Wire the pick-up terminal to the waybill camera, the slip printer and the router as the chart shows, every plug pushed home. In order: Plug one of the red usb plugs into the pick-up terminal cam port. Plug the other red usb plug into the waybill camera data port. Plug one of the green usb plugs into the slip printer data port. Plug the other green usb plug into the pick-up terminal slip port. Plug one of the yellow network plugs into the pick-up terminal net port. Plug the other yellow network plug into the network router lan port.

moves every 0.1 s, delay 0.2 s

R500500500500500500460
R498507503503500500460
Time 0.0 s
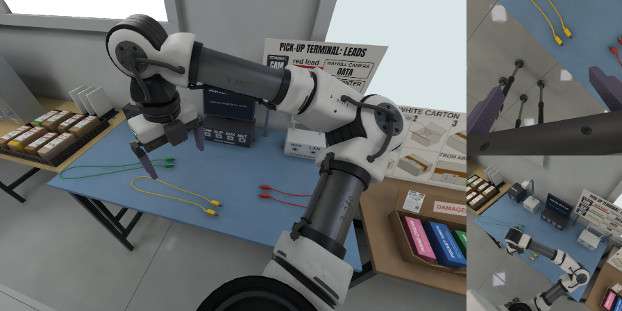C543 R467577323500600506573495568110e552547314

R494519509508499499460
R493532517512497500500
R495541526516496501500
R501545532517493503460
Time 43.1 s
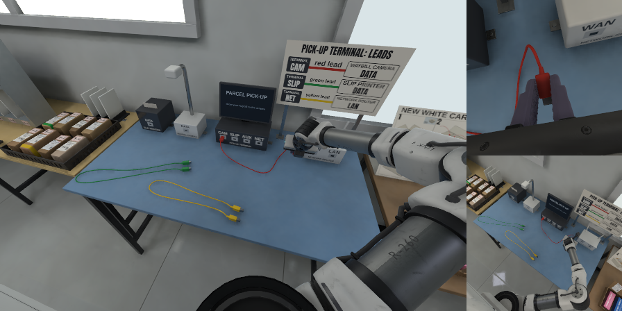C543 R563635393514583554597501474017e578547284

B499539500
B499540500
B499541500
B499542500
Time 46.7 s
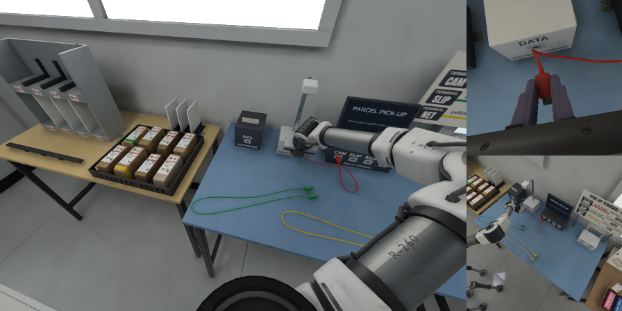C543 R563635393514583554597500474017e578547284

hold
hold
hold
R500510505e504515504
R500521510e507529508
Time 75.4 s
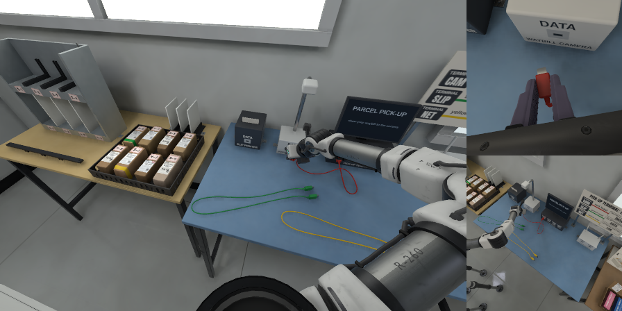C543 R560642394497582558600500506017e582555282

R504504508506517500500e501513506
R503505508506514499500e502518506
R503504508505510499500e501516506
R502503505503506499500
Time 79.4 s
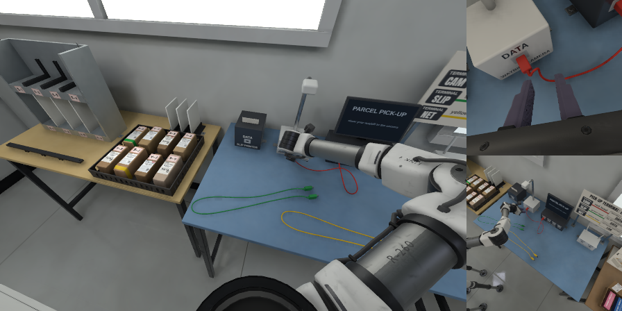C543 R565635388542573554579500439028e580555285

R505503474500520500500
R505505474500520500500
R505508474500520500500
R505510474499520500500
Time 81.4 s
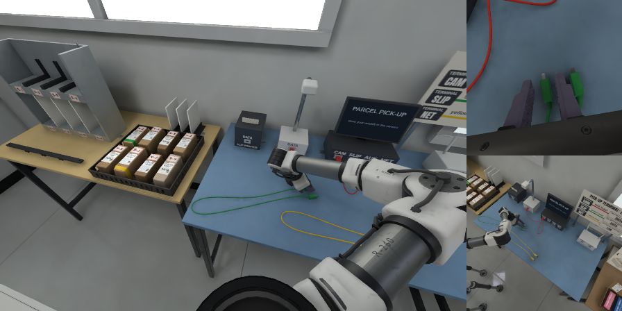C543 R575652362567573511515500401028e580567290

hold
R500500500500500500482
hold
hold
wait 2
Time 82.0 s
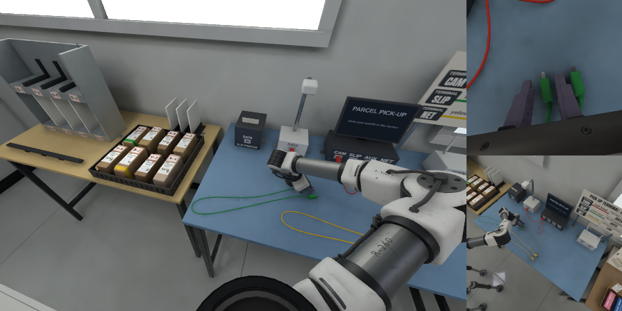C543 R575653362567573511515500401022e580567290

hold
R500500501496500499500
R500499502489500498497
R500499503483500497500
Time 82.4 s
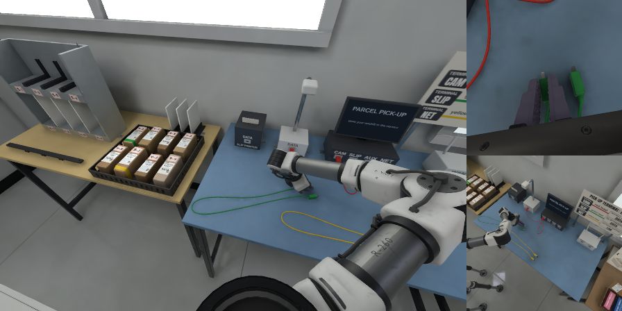C543 R575653362567573509515498401011e580567291

R499500504481500497500
R499501504481500497500
R499501504482500497500
R500501504482500497500
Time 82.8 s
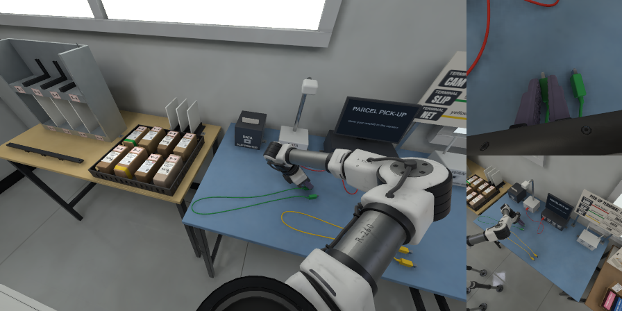C543 R575653363570570490515472405011e573568301

R500503504481500498500
R499504504481500498500
R499504505482500497500
R499504504487499498505
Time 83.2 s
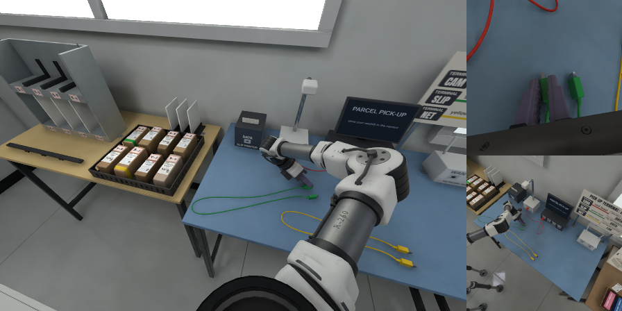C543 R574653365573562471513446417011e565572311

R499504502494499499500
R500504501
hold
R500502500501500501500
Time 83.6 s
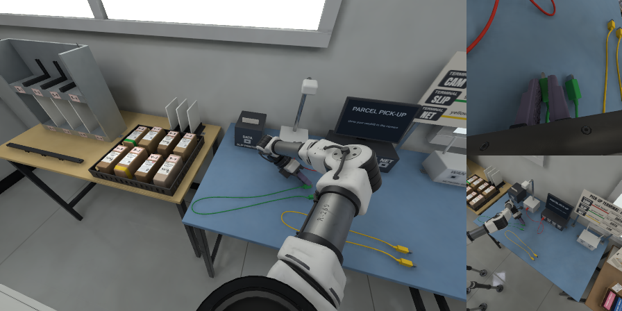C543 R574653366575556464511435425015e560575315

hold
R500503501504500501500
R500503502511500502500
R500503503515500503500
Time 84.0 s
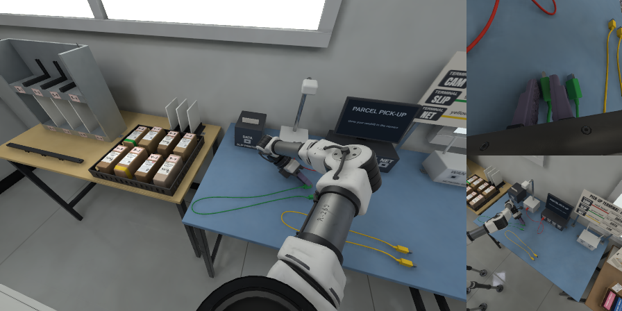C543 R574653366574557464512437423015e560575315

R500502503516500503500
R500501504516500503500
R499502506515500503500
R499503507515500502504
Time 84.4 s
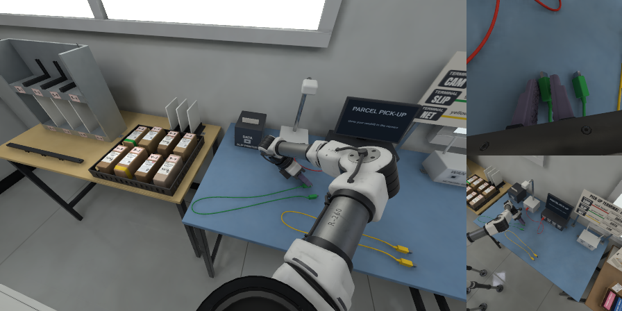C543 R574653367572566477513455412016e566571309

R499504506516500503500
R499503502516499502500
R500501497515499500500
R500501493513499498500
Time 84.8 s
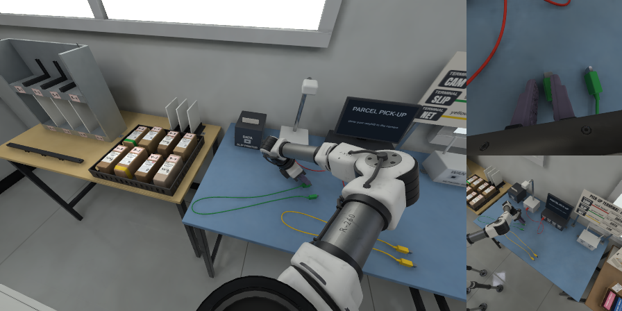C543 R574653369571570493515475404020e571569304

R500503491510499497500
R501506489508500498500
R501507488506500499500
R501503490507500499496
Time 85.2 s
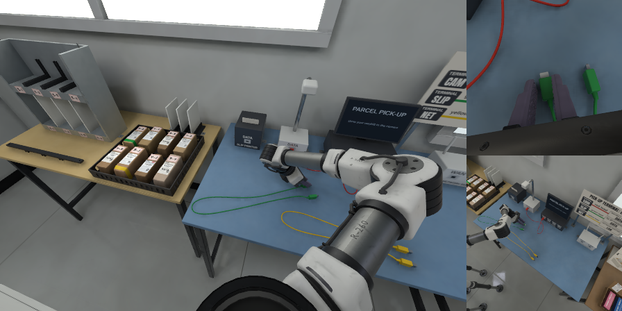C543 R574655365573568505515491402021e574568299

R500500496508500500500
R500502500507500501500
R500507501
R500508500
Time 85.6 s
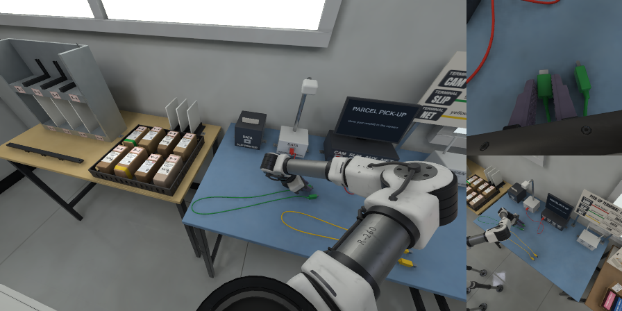C543 R574655363573567511515499401018e577568296

R500507500500500501497
R500507500500500501500
hold
hold
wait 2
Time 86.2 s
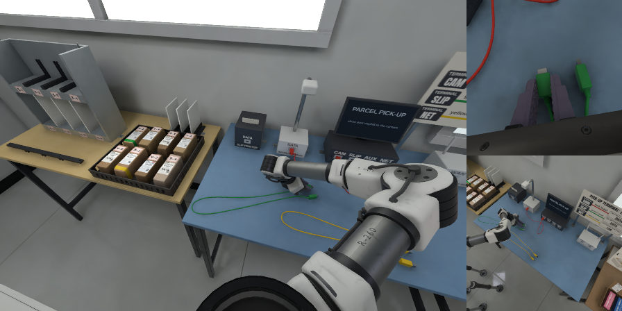C543 R574655364574566512515500401017e577569296

R496492504500498501491e499489499
R491477507500495501491
R482465514501489501491
R473465517500485500500
R468473521500483500500
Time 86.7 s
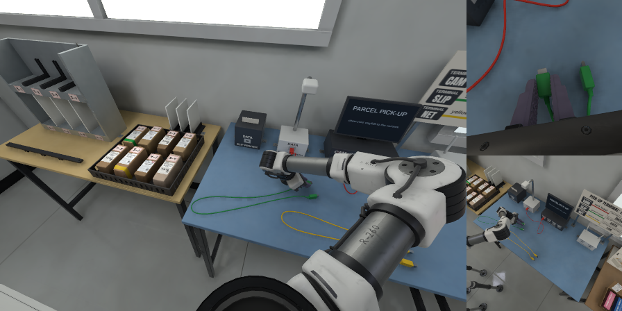C543 R570647366572567518523501403017e576562295

R465483523500482500500
R465490523501482499500
R464494523501482499500
R464496523501482500500e490496511
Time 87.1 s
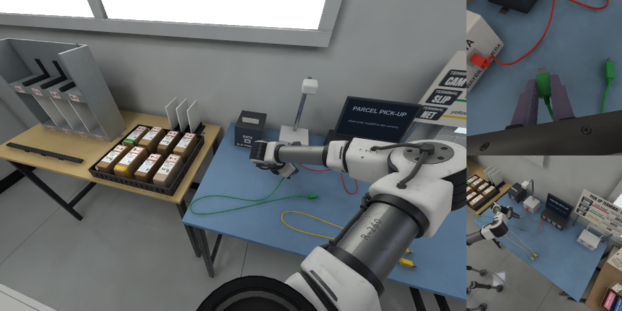C543 R553638377565566538550501413017e572557298

R465498522500482500500e491496510
R465499521500482500500e492498509
R465500521501482500500e492501509
R465500522501482500500e492501509
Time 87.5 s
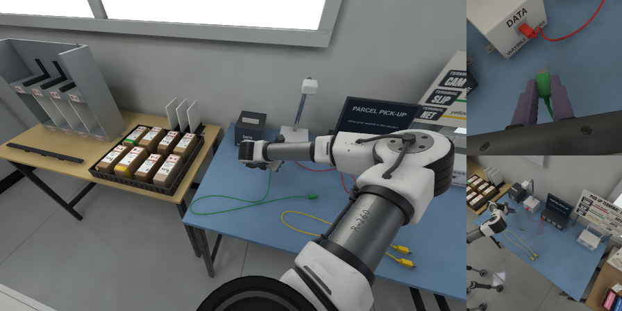C543 R540638385554566552569501427017e568556303

R464500523500481500500e491502510
R465501524500482500500e490502511
R465504527501482500500
R467508531501482500500
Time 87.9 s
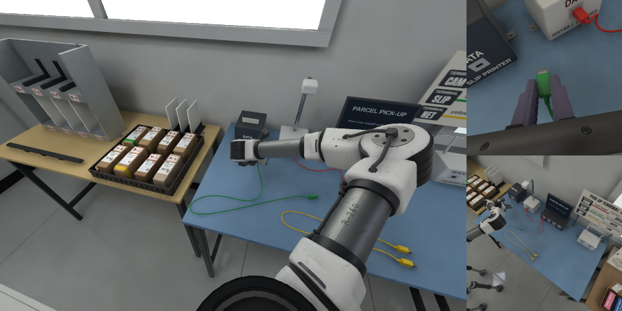C543 R525638395539566564585501448017e564556307

R471511534501482500500
R480514532501486500500
R490515526500490500500
R497510515e496507505
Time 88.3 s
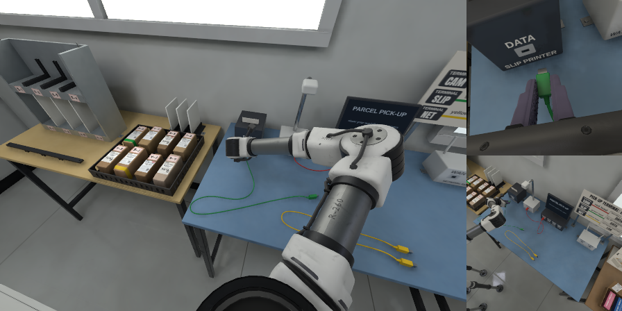C543 R513643410521565573596501471017e560562313

R500503505500498500500e498501502
Re500500500
hold
R501501502
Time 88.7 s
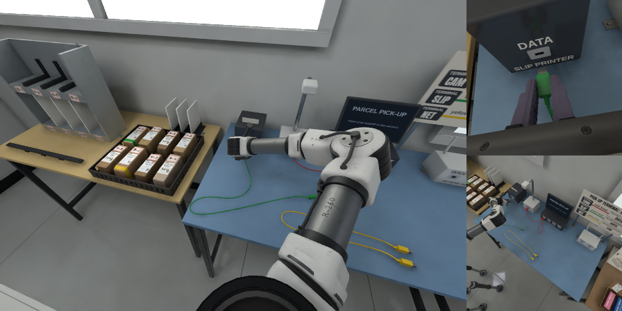C543 R512644412519565574597500475017e559564314

R503503510501501500500
R504504518e492507508
R503503517e492504507
R503501511e495501504
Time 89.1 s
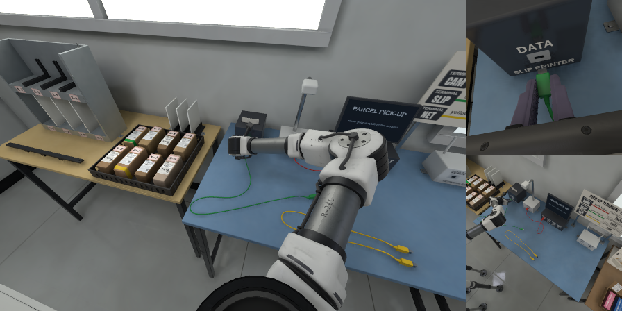C543 R513646416519565574597501474017e557566316

R502500507
R502499507
R502500507
R503500509
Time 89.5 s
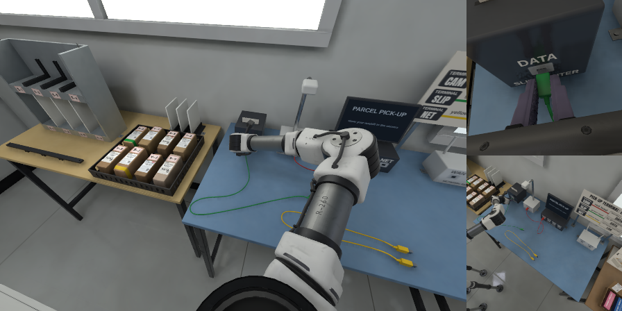C543 R514646420519565574597501474017e556566317

R504500510
R504500511
R503500508501501500500
hold
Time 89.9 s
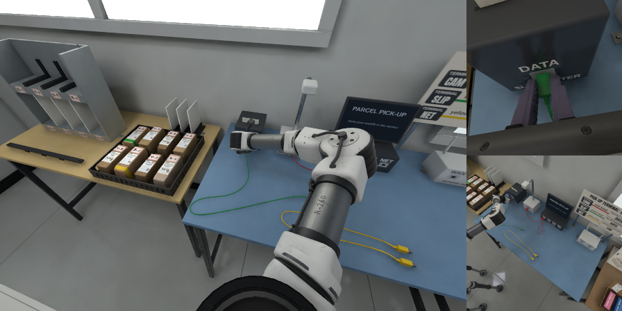C543 R514646422519565573597501474017e555566318

R502500503
R501500499
R500500498
hold
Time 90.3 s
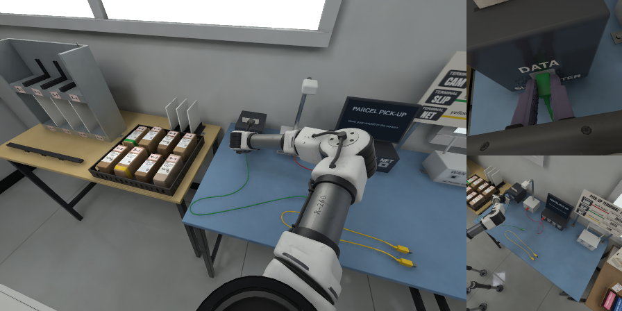C543 R514646421519565574596501474017e555567317

hold
R500500499500500500511
hold
hold
hold
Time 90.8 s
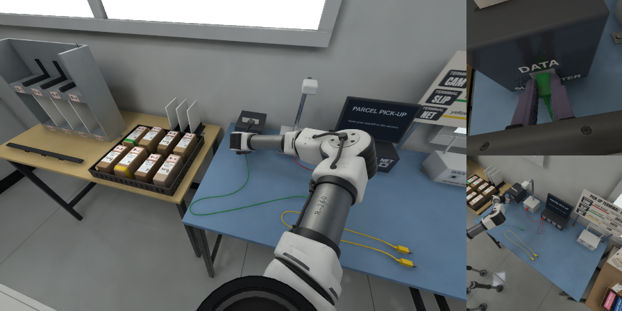C543 R514646421519564574597501474019e555567317

hold
hold
R500495495500501500500
R499486488
R502479478499505500500e506479491
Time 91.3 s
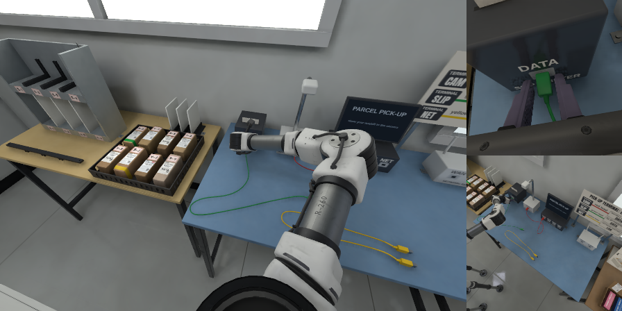C543 R514646421520565574596501473028e556566317

R510476466499511501500e508474487
R520480459499516501500
R529488458498518501500
R533495461498518501500
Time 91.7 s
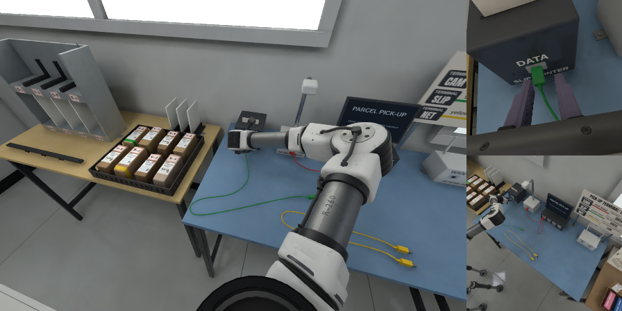C543 R518636408529565570592502460028e560557311

R535500463498519502500e513491484
R536503464498519502500
R536503465498519501500
R535503466498519501500
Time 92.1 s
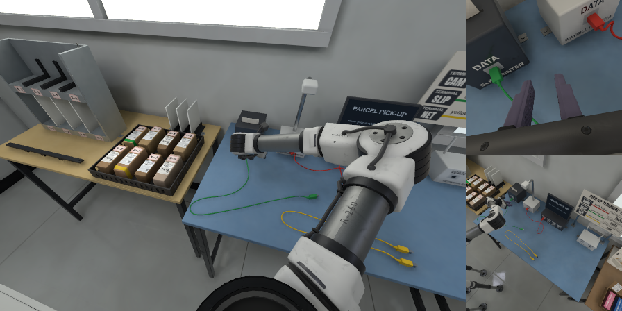C543 R531635393543567560580503440028e566554304

R534503467498519501500
R534503466498519501500e510496485
R534504466498519501500e510497485
R535505465499519501500e512499483
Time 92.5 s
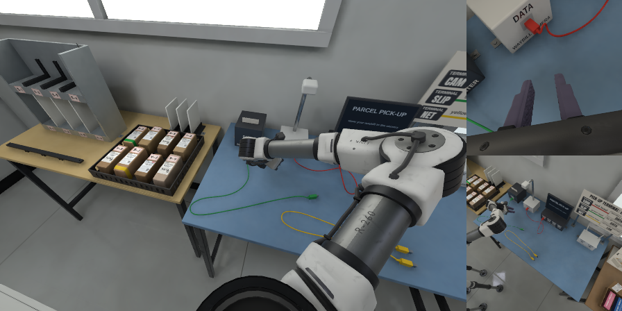C543 R547636377557570543558502419028e571553298

R535507465499519502500e512499482
R535511464498518502500e513503481
R535516464498518501500e513509483
R532520468498516501500e512511485
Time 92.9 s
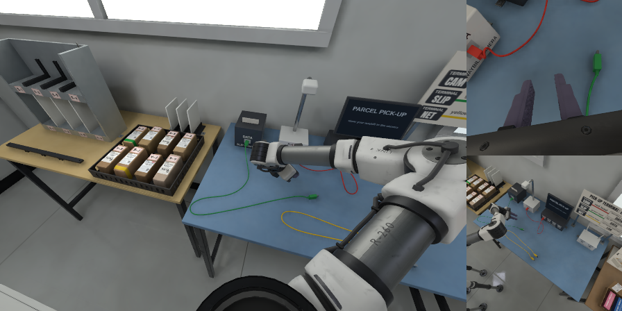C543 R560638364564572528537502407028e577553290

R525521475499513501500
R515517484499508501500
R506508493
R502502499500501500500
